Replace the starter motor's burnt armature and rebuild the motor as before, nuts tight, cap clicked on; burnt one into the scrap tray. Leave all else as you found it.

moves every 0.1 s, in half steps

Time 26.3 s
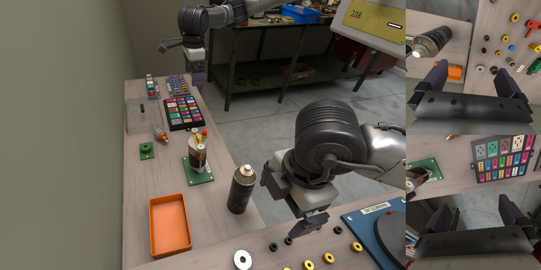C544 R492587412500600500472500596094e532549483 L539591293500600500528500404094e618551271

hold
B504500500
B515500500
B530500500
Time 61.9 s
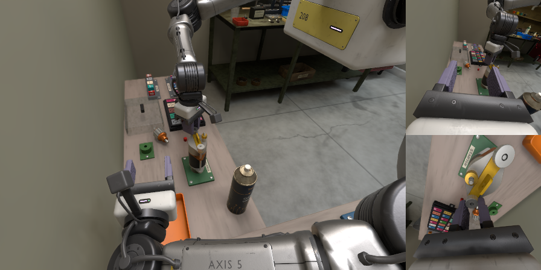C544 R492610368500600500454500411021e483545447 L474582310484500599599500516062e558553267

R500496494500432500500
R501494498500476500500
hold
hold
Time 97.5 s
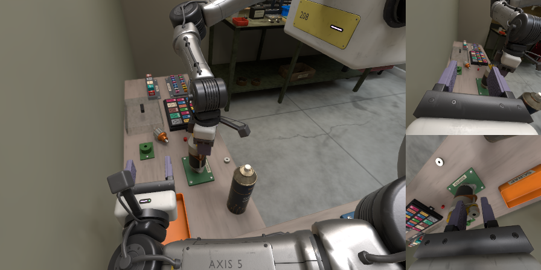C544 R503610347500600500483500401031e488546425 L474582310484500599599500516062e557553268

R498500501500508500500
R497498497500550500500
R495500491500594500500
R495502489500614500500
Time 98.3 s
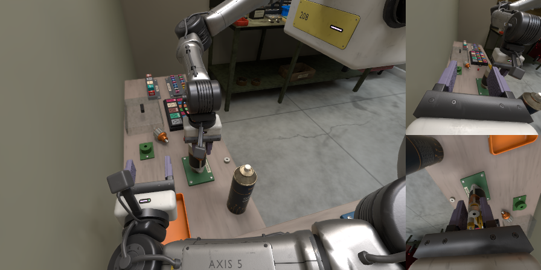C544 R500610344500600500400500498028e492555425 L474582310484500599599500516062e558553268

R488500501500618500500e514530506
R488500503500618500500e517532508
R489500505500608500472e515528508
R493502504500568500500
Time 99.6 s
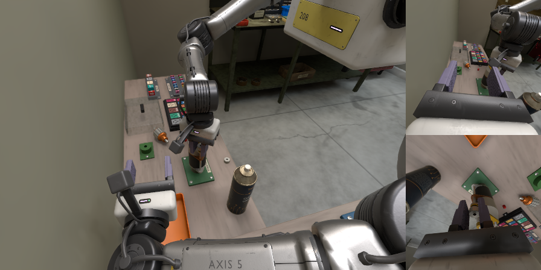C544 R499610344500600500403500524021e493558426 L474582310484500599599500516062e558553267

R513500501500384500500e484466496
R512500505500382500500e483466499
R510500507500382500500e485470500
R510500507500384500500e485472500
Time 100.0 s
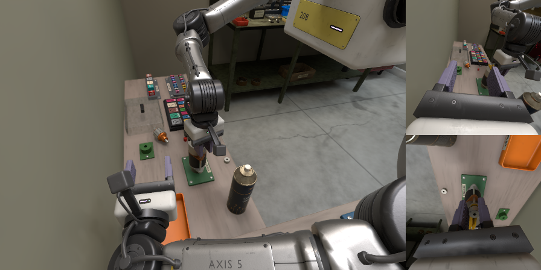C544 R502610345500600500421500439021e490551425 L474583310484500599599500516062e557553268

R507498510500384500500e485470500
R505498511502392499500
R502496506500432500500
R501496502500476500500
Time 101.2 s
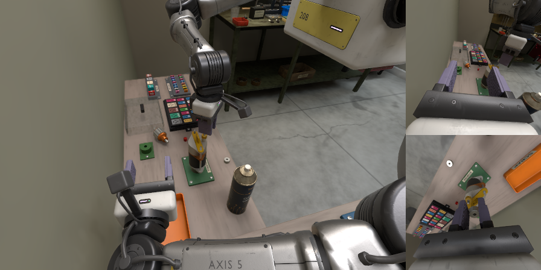C544 R505596356500600499459499409021e484541433 L474582310484500599599500516062e558553268

R515492600502546499500
R518508607502542499500
R518516607502540499500
R517528603500540500500e509516599
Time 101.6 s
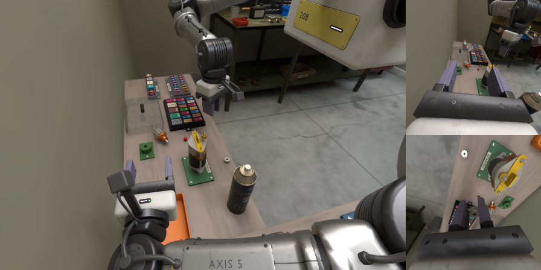C544 R508598379500600500432500427021e483544454 L474582311484500599599500516062e558553267

R515540600500542500500
R513562582502546499500
R510584559502546499500
R507598531500544500500
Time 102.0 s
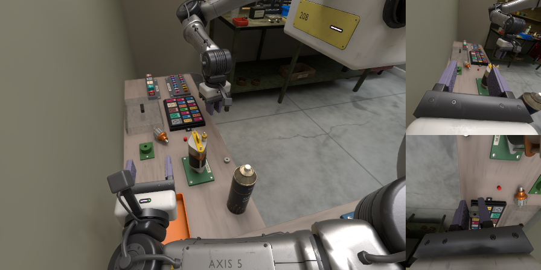C544 R511611394500600501413500450021e489552472 L474583311484500599599500516062e558553268

R501604512500540500500
R501606504500538500500
R500604500498538501500
R500598500500534500500
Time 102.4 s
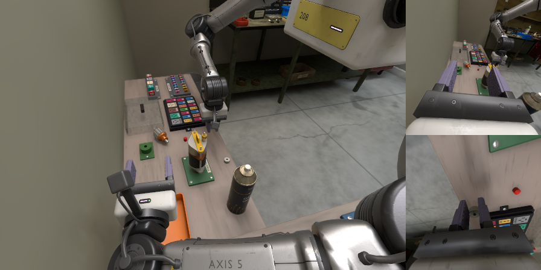C544 R511634396500600500402501479021e497565473 L474582310484500599599500516062e558553268

R500584500500528500500e528540490
R500558500498518501500e518524491
R500534500501508502500
R500514500
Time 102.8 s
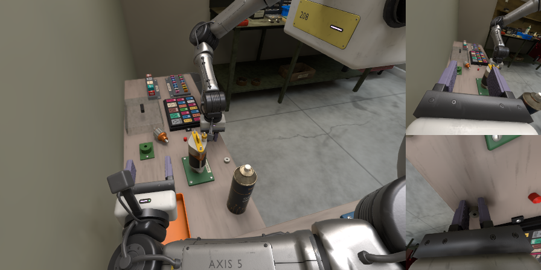C544 R511648396500600501400500494021e501571471 L474583311484500599599500516062e557553268

R500504500500500500500
hold
hold
R500500500500500500510
R499500498500500500509
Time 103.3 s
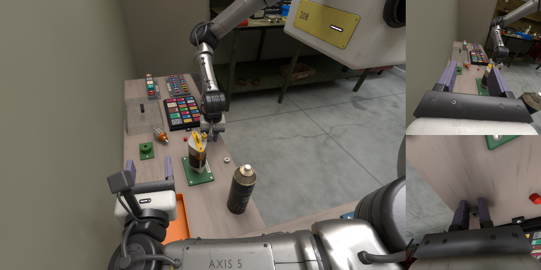C544 R511648396500600501400500494021e502572471 L474583311484500599599500516062e557553268

hold
hold
R500496500
R500476500500506500500
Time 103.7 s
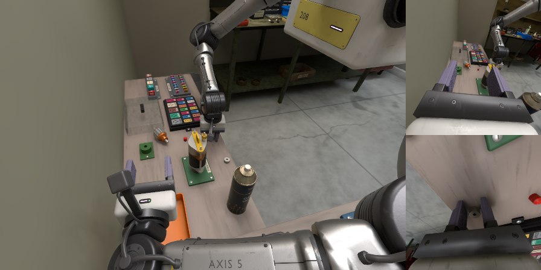C544 R511648396500600501400500494030e502572471 L474582310484500599599500516062e557553268

R500452500500512500505
R500428500500524500500
R499410498500536500500
R493404483500542500500
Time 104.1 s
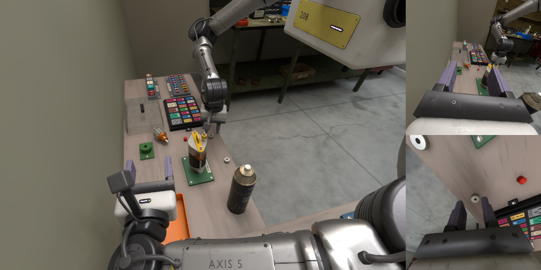C544 R511633396500600500401500512035e500568474 L474582311484500599599500516062e557553268

R486408464500544500500e479482477
R480416445500542500500
R477422434500542500500
R476428428500542500500
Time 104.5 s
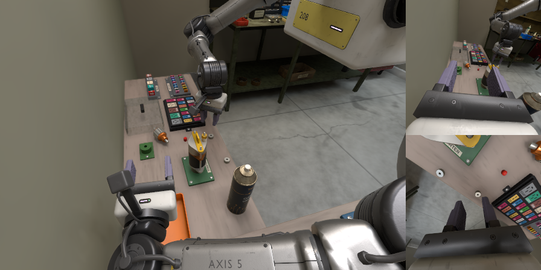C544 R507614385500600500410500543035e495565466 L474582311484500599599500516062e558553268

R476428428500542500500
R476428430500542500500
R476428430500540500500
R477432432500538500500e478460429
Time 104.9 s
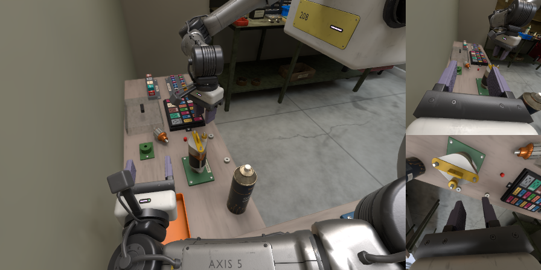C544 R503600371500600500425500567035e492562450 L474582311484500599599500516062e557553268

R478440436500538500500e473448435
R482466449500538500500e488470449
R488502464500538500500
R495544481498536501500
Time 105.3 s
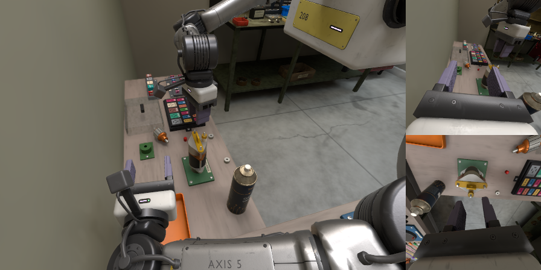C544 R498591358500600500451500587035e489556438 L474582310484500599599500516062e557553268

R498574492498534501500
R500576500500528500500
R500562500500520500500
R500546500500510500500
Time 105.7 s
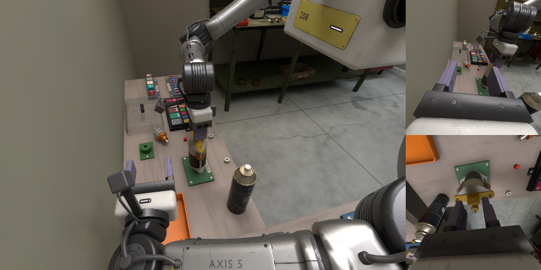C544 R498606357500600500471500596035e494564438 L474582311484500599599500516062e558553268

R501534502
R501520502
hold
hold
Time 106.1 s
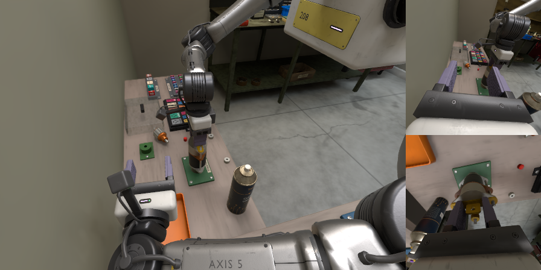C544 R498611357500600500472500596035e496567439 L474582310484500599599500516062e558553268

hold
R500498500500500500465
hold
hold
hold
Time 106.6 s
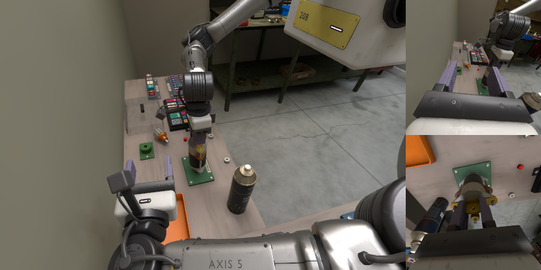C544 R498610357500600500472500596026e496566439 L474582310484500599599500516062e558553268

hold
hold
R500490500
R500472500
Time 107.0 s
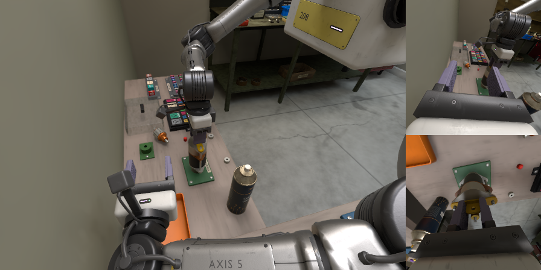C544 R498609357500600500472500596026e496566439 L474583311484500599599500516062e558553268

R499450498
R502430499e482470495
R517434495e485474490
R539456491500500500500e493486483
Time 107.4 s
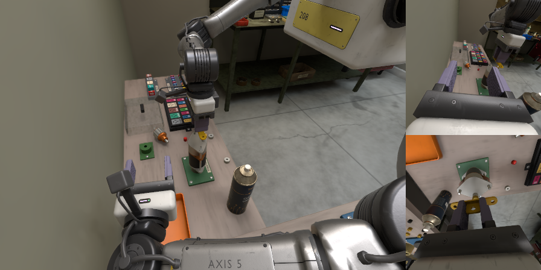C544 R500596356500600500472500596026e493561437 L474582311484500599599500516062e558553268

R567486485e495486476
R586510482e506498469
R590528481
R584540483
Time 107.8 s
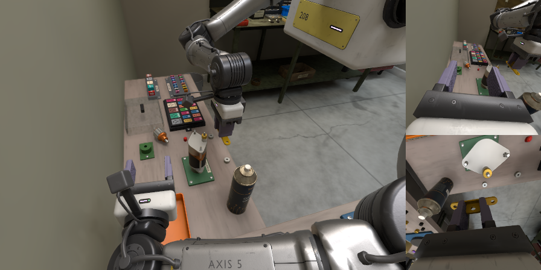C544 R518599352500600500472500596026e494562431 L474582310484500599599500516062e557553268

R563558488
R533580493500498500500
R510596499
R502602499
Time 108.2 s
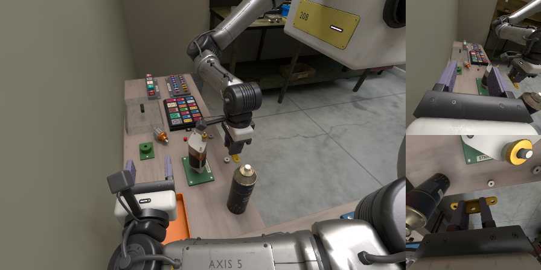C544 R525617351500600501471500596026e501571429 L474582311484500599599500516062e557553268

R500602500
R500602500
R500596500
R500586500
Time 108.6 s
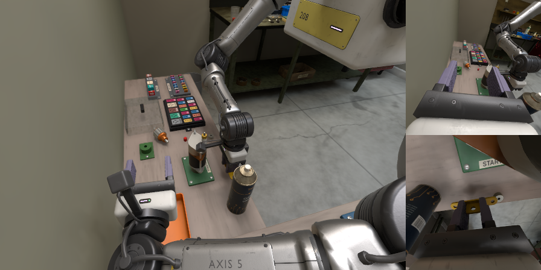C544 R525639351500600500471500596026e508579430 L474582311484500599599500516062e558553268

R500564500
R498540501
R498522501
R500508500
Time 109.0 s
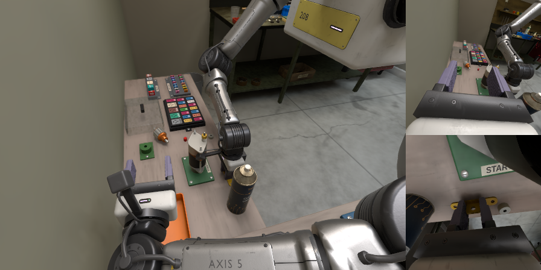C544 R525647351500600500471500596026e512582429 L474582311484500599599500516062e558553268

hold
hold
R500500500
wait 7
R500500500500500500510
R500500500500500500509
hold
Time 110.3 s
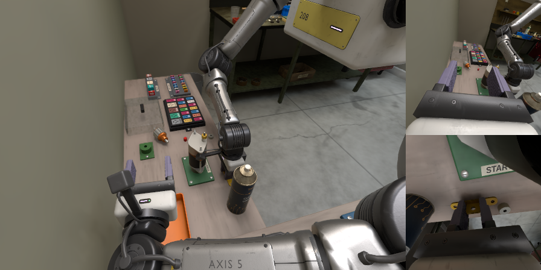C544 R525647351500600500471500596027e512582429 L474582310484500599599500516062e558553268

hold
R500494500
R500474500
R500450500500506500500
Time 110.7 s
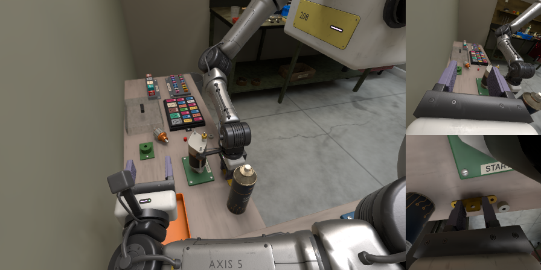C544 R525644351500600500471500596035e511581430 L474583310484500599599500516062e558553268

R500422500500520500500
R500402500499530498500e479482506
R498396501500534500500e478480502
R492394502500536500492e481482499
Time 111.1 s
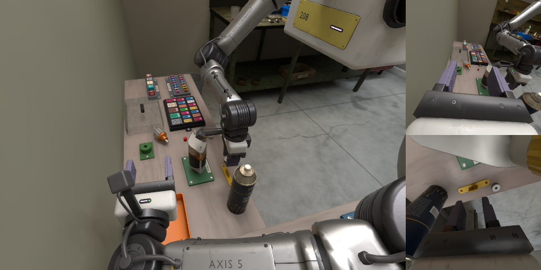C544 R525627351500600500487500599035e507578431 L474582310484500599599500516062e558553268

R485402506500538500500e484482500
R472410510502538499500e467466501
R449418517502536499500e451448510
R431428521500536500500e444436522
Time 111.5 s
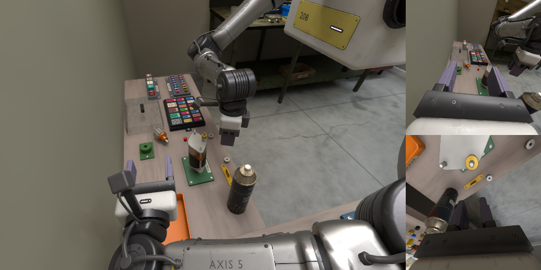C544 R518604353500600500519500598027e500570432 L474583310484500599599500516062e558553268

R428454524500538500500e458452528
R435486520500536500500
R454524515500536500500
R474548509500532500500
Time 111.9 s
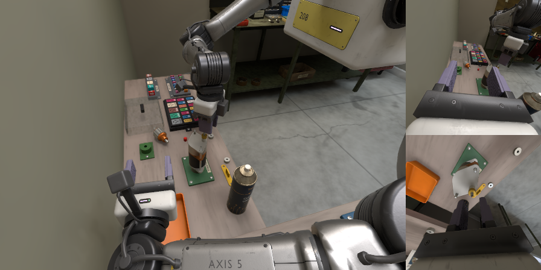C544 R504600358500600500546500589027e495565438 L474582311484500599599500516062e558553267

R487550506500520500500
R496540501500510500500
R499522498
hold
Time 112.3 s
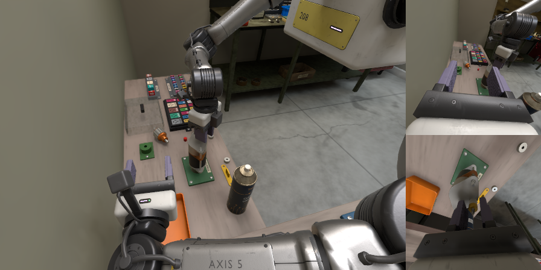C544 R503609358500600500555500584027e497569440 L474582310484500599599500516062e558553267

R500498500
hold
R500500500500500500473
hold
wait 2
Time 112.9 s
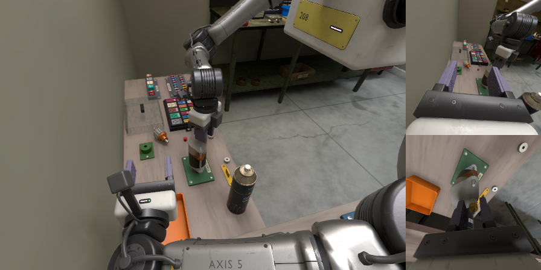C544 R503609358500600500554500584027e497569440 L474582310484500599599500516062e558553267

hold
hold
hold
hold
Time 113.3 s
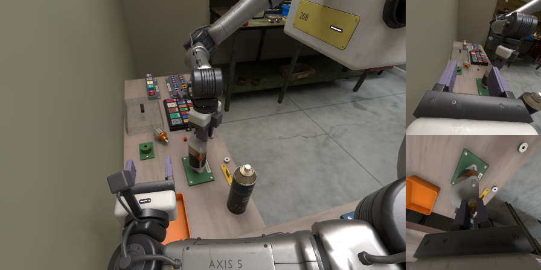C544 R503609358500600500554500584016e497569440 L474582311484500599599500516062e558553267

R500500500500490500500
R500500500500448500500
R500500500500408500500e475464499
R500500500501394502500
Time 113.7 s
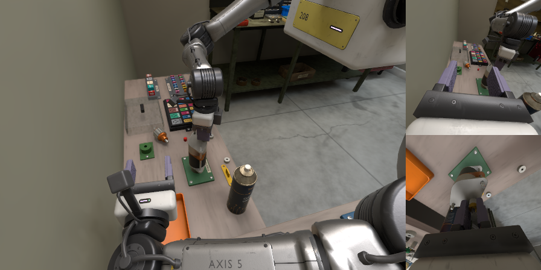C544 R503609358500600500521500598016e495565440 L474582311484500599599500516062e558553267

R500498500501392502500
R500498500500390500500
R500498500500390500500e478460496
R500498500500390500500
